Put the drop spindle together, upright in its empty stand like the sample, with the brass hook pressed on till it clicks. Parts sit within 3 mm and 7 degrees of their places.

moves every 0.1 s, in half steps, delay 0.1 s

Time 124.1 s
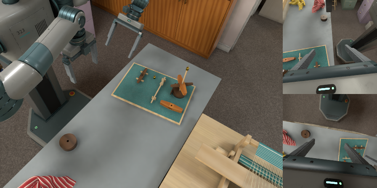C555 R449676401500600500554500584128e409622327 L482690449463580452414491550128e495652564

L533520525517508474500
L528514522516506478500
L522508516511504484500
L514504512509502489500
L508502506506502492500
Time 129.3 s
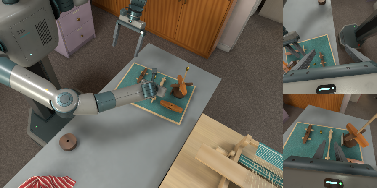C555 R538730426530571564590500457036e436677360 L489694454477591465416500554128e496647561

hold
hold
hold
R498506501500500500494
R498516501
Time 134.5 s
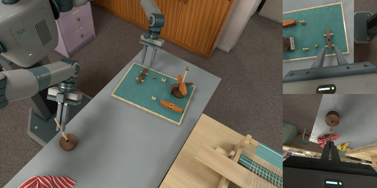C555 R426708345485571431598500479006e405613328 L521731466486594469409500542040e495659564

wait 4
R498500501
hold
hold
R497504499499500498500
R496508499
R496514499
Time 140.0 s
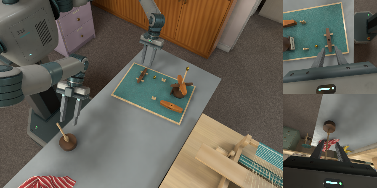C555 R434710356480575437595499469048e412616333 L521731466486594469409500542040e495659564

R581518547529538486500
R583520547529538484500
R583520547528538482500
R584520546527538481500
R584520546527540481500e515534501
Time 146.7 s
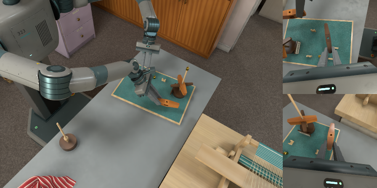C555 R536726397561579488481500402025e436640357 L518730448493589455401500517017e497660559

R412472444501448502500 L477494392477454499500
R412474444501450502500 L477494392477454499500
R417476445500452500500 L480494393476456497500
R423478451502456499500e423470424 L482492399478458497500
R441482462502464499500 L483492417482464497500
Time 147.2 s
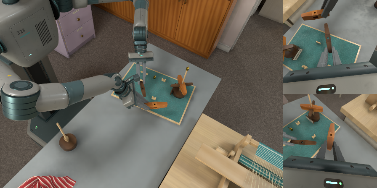C555 R520721386561579509515500401025e419632334 L514729426509581443401501485017e502664550

R458486474500476500500 L486492439485472499500
R475492487500486500500 L493494465
hold
R493498498 L498498494497498499500
L497498499
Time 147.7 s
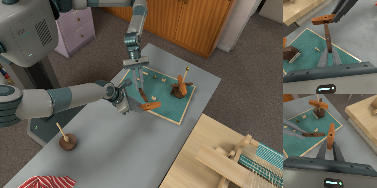C555 R513719382559579518529500404025e410628326 L512728416519577438404500470017e505669542

hold
hold
L499498496502502499500
L501498491502504499500
L502498487
L501498485
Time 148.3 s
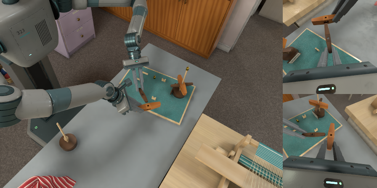C555 R513719381559579518529500404025e410628326 L512728415519577438404500471017e505669541

L498498488499502498500
L499500492
L499502496
L499504496
L499504496
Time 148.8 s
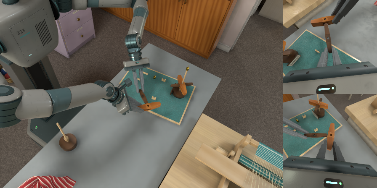C555 R513719381559579518529500404025e410628326 L513729413518576438404501473017e505670539

L499504496
L499500496503500501500
L499494496505500503500
L497486497511500503500
L497478499516500505500
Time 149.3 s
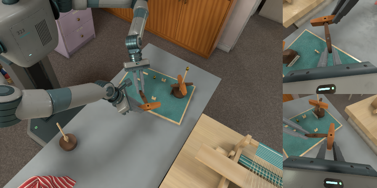C555 R513719381559579518529500404025e410628326 L513730413518577439404500473017e506670538

L496474499523500507500
L498470501528500508500
L497466499532500508500
L497464497533500510500
L499464492530500509500e518452427
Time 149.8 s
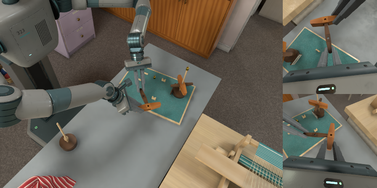C555 R513719381559579518529500404025e410628326 L513725413514586451404500473017e509663530

L499468490528500508500e515456430
L499478492e510466446
Le505482471
hold
hold
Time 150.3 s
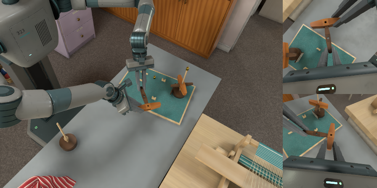C555 R513719381559579518529500404025e410628326 L514720411510594467404500473017e512655519

L498496501500500500500
hold
hold
L499498496
L502498493
L505498484500502500500
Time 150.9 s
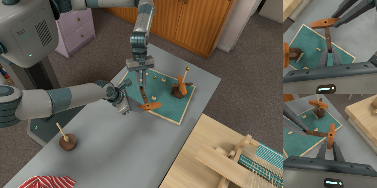C555 R513719381559579518529500404025e410628326 L514720411509594467404500473017e512655518

L508498474
L510498465
L510498459
L510496455
L510496453
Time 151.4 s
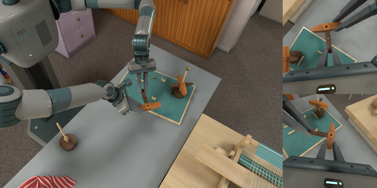C555 R513719381559579518529500404025e410628326 L515720407509594467404500474017e512655513

L510498455
L508498460
L507498468
L503496478
hold
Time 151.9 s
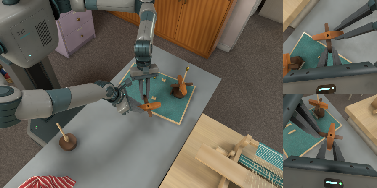C555 R513719381559579518529500404025e410628326 L518720397509594467404500474017e513655505

L501498496
L499498498
hold
hold
L498498501500500500519
hold
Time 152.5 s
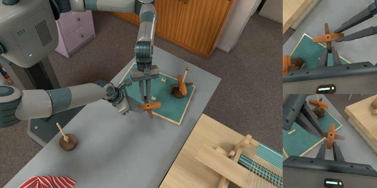C555 R513719381559579518529500404025e410628326 L519720396509594467404500474017e513655503

hold
hold
L495496504
L490492522
L483486545
L479482566
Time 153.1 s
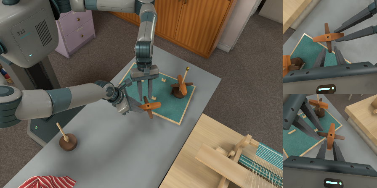C555 R513719381559579518529500404025e410628326 L518720396509594467404500474036e513655504

L479480570
L483484552
hold
hold
L496498501
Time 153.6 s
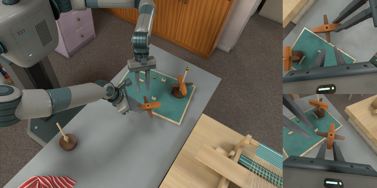C555 R513719382559579518529500404025e410628326 L515717407509594466404500474036e512654515

hold
hold
hold
R491494497 L501502508500504500500
R483488493500498500500 L504504518503510501500
R470476485500494500500 L512512536504520501500
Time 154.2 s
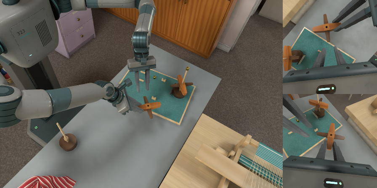C555 R513719381559579518529500404025e410628326 L515717408509594467403500474036e512654515

R455464477500490500500 L519516553507528502500
R439452469500488500500e443464466 L525522570511538501500
R427446463500486500500e428460460 L531526582511544501500
R421440458500486500500e416460456 L533528588513548500500
R416440454500484500500e407472453 L536530591513548500500
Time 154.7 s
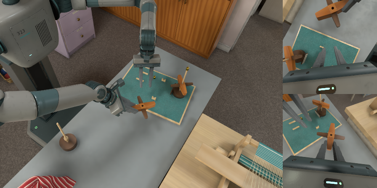C555 R504712377558579522535500406025e400622320 L519720418502596470400500494036e511655523

R410442451500484500500e397480449 L536530591512548498500
R405444449501484502500 L536530591514550498500
R400448446501484502500 L537528593513550496500
R396454446501484502500 L536528591513548496500
R396460446500484500500 L537526587511546496500
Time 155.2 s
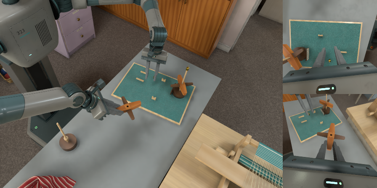C555 R489701368556579527544500410025e379617310 L527726435494597478403500525036e509657533

R399464447500486500500 L531524576509540495500
R403470448500488500500e386528466 L524518560507532496500
R405474449502488499500e393528474 L516512541505522496500
R410480451500490500500e398530478 L508506525
R415484452501490502500e406532482 L504502511
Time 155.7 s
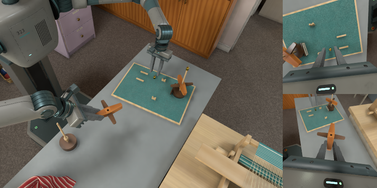C555 R467693356553578532553499415025e354622302 L534732451492599487415500552036e507659539

R420486455501492502500e416536487 L499498504502502499500
R423488458501492502500e417532491 L500498500
R426488459500492500500e423530496
R429490462500492500500
R431490464500492500500
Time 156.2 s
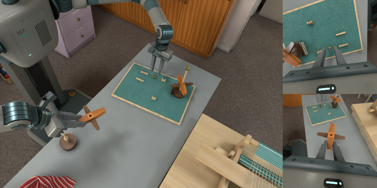C555 R451691347551578536558500418025e335628299 L534732452492599488416500554036e507659539

R434492465
R436492466500494500500
R441492467500494500500
R442492471500494500500
R444492470500494500500
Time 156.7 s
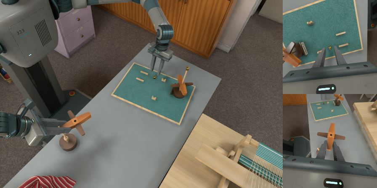C555 R438689339549578538561500421025e320635300 L534732452492599489416500554036e507659539

R444492470
R446492469500494500500
R446492471
R447492473500494500500
R449492472
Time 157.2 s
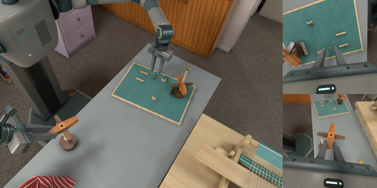C555 R428688333548578540564500423025e309640302 L534732452492599489416500554036e507659539

R450492474500494500500
R457492478
R468494485
R480496492
L499498503
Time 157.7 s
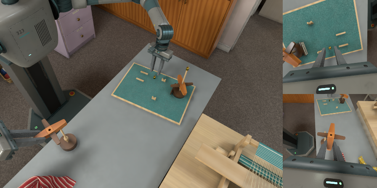C555 R418687328547578542567500425025e301645304 L534732452492599489416500554036e507659539

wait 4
L499498503
R501498504
hold
hold
hold
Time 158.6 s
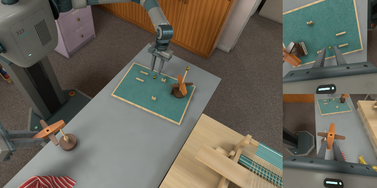C555 R417687327547578542567500426025e301645304 L534732453492599489416500554036e507659539

hold
R500498506
R499498511
R501500516
R504500524
R504502532
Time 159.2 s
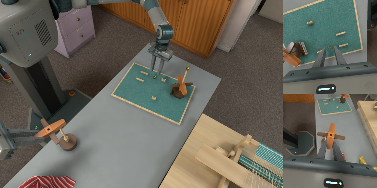C555 R417687329547578542567500425025e301645304 L534732453492599489416500554036e507659539

R505502542e514486498 L501498502
R507502548
R509502552
R507508546
R505512536
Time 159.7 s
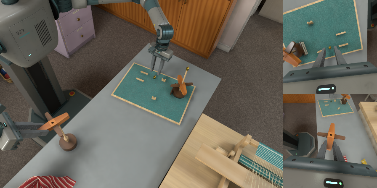C555 R419688336547578541567500425025e302643304 L534732453492599489416500554036e507659539

R503516522
R499516511
R499514504
R498514501
R498514501
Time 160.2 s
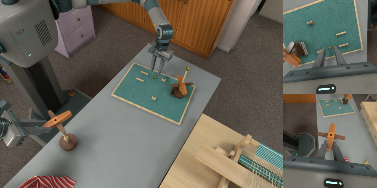C555 R420691340547578542567500426025e303643303 L535732453492599489416500554036e507659539

R498518501
R499520503
R499520503
R499518503
R498514501
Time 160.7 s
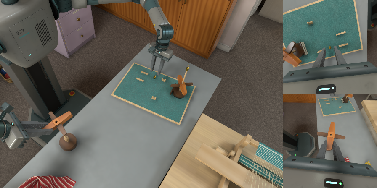C555 R420695340547578542567500426025e303644303 L535732453492599489416500554036e507659539

R498508501
R498504501
hold
hold
hold
hold
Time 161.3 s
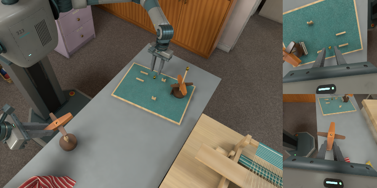C555 R420697340547578542567500426025e303645303 L535732453492599489416500554036e507659539

R498496501497500503500
R498494501494500506500
R498492501491500511500
R498496501 L499500503
R500502500496500506500
R498504501
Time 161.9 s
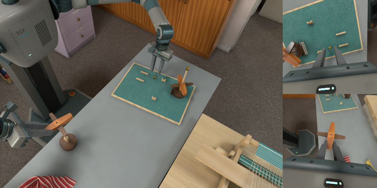C555 R420697340543582538567500426025e306643303 L535732453492599489416500554036e507659539

R498504501
hold
hold
hold
R499508503
R499520503
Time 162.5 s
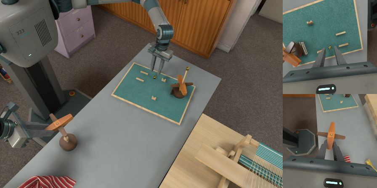C555 R420698340542582538567500426025e307643302 L534732453492599489416500554036e507659539

R499542503
R498558501
R498570501498500501500e511506496
R498576501 Le501492497
R498578501
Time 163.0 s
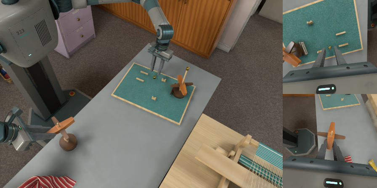C555 R420706340542582538567501426025e307644302 L534732453492599489416500554036e507659539

R498578501
R496574501
R499570503
R499556503
R499542503
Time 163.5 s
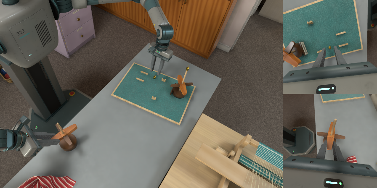C555 R420722340542583538567500426025e309647301 L534732453492599489416500554036e507658539

R498526501
R498516501
R499508503501500502500
R499502503
hold
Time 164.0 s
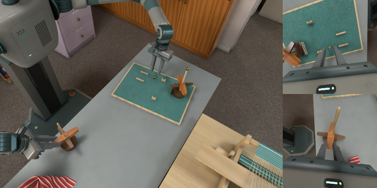C555 R420728340542583538567500426025e311649301 L534732453492599489416500554036e507658539

hold
R498498501500500500519
hold
hold
hold
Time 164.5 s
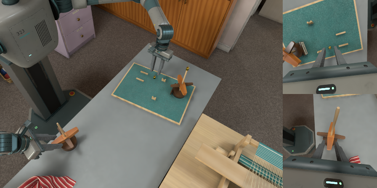C555 R420728340541583538567501426044e311649301 L534732453492599489416500554036e507658539

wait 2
L498506501
L498514501
L498532501
L498546501
L498554501
L498550501
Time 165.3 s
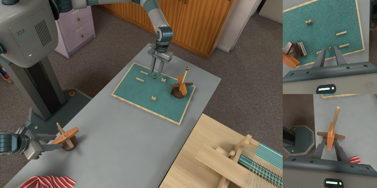C555 R420728340541583538567501426044e311649301 L534736453492599489416500554036e507659538

L500538500
L499526503
L498514501
hold
hold
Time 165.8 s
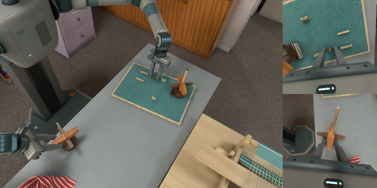C555 R420728340541583538567501426044e311649301 L534744452492599489416500554036e507663538

L499498503499500498464
L499498503
hold
hold
hold
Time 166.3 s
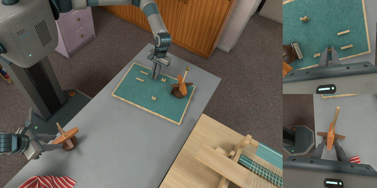C555 R420728340541583538567501426044e311649301 L534744452493599488416500554013e507663538

hold
R489490493 L498484501
R477478482 L498468501
R455458460497502499500 L495434497500498500500
R436444441 L486408490501496502500
R426440421 L464396468499490503500
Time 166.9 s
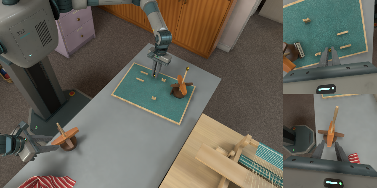C555 R416725336541583537566500425044e307649302 L534739452493599488416500554013e507662538

R427444410 L438402445501486502500
R440458421 L419416426500480500500e516462453
R457472438 L409422416500478500500e517462442
R474484464 L406426413500476500500e517460436
L406426413499476503500e516464427
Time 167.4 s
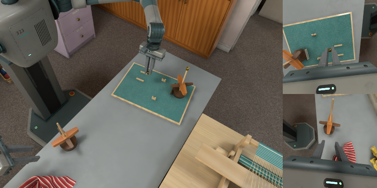C555 R403716321542583537566500425044e291654308 L521720440494599488410500544013e509654533

R495496497 L404428413499476503500e514458422
L404428413499476503500e513460416
L402430412500476500500e510454408
L399436411500476500500
L399440409500478500500
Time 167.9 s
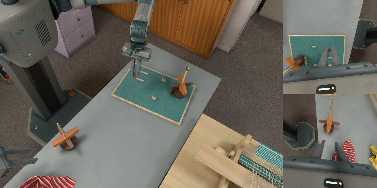C555 R403715319542583537566500425044e290654309 L502706422496599487404500528013e511645517

L399446409498478501500
L398450407498476501500
L396456408498476501500
L396462406500476500500e477456373
L393466404500476500500
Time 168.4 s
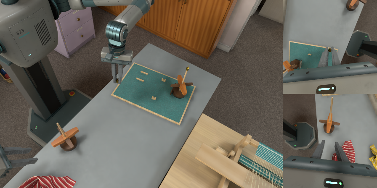C555 R402715319542583537566500425044e290654309 L481696403499599486401500511013e511637494

L392472403498478501500
L392478403498478501500
L392482403498478501500
L391486403498478501500
L391488403498478501500
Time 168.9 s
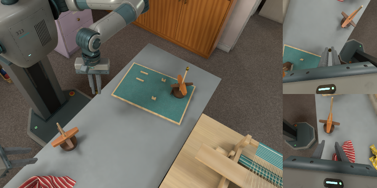C555 R402715319542583537566500425044e290654309 L462692384501599486400500497013e503629468

L391490403498478501500
L391490403498478501500
L393492404498478501500e412478384
L396492408497478499500e408480391
L405492415497480499500
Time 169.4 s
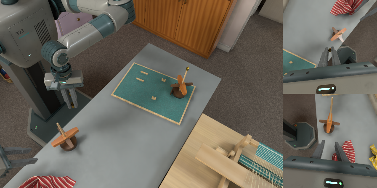C555 R402715319542583537566500425044e291654309 L438690362502599487402500480013e488624442

L424492434497484499500
L447494454498490501500
L472496478498494501500
L489496491
hold
